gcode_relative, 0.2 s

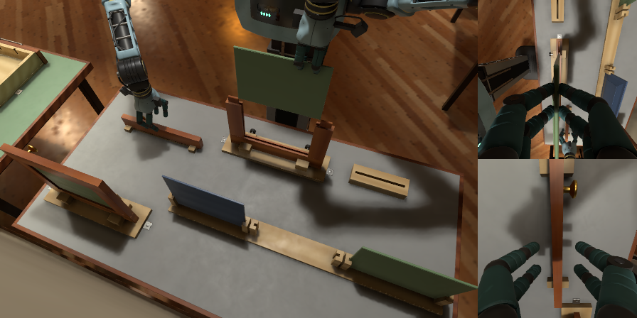R 393 -349 98, 0 0 -100, -100 0 0, 48, tips 19 -32 131, 19 32 131, -19 32 131, -19 -32 131. L 331 127 422, -3 -2 -100, 100 -1 -3, 0, tips 18 6 130, 19 -9 131, -19 -8 131, -19 7 130. Base. Camera 875 212 910, -46 -25 -85, -38 92 -6

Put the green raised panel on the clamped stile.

T1 G91 G1 X0.0 Y0.0 Z0.0 A0.0 B0.0 C0.0 S48.0
T2 G91 G1 X0.1 Y0.0 Z-4.7
